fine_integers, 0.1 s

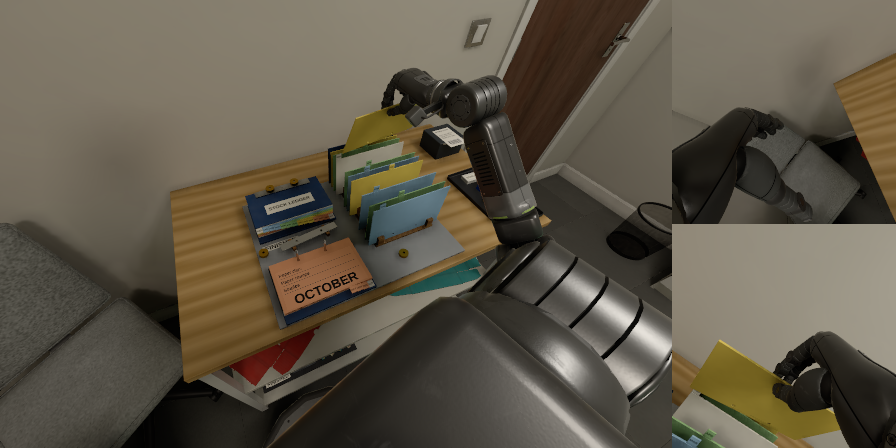R 461 -531 347, 58 -11 -81, 80 -10 59, 0, tips 15 41 124, 24 53 126, 5 53 125, -10 43 56, -22 42 51. L 525 172 441, 0 0 -100, -100 0 0, 96, tips 15 12 123, 21 -106 124, 4 -106 125, -13 -107 122, -28 -104 102. Base. Head -38 50. Camera 53 -50 663, 50 -39 -77, -62 -79 0
46105,-53057,34683,19602,17057,5179,0,1513,4052,12418,2400,5294,12579,549,5347,12523,-997,4252,5587,-2194,4222,5078,52466,17198,44108,-22219,22206,11,9600,1509,1200,12309,2107,-10566,12423,400,-10620,12530,-1251,-10689,12154,-2812,-10439,10221,0,0,0,-6642,8732

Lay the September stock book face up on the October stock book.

47306,-52525,35174,18147,16252,6522,0,1734,5965,11669,2157,4332,12179,521,4456,12047,-1009,4272,5575,-2141,4179,5105,52468,17227,44100,-22226,22211,3,9600,1509,1200,12309,2107,-10566,12423,400,-10620,12530,-1251,-10689,12154,-2812,-10439,10221,-3,-18,0,-6636,8728
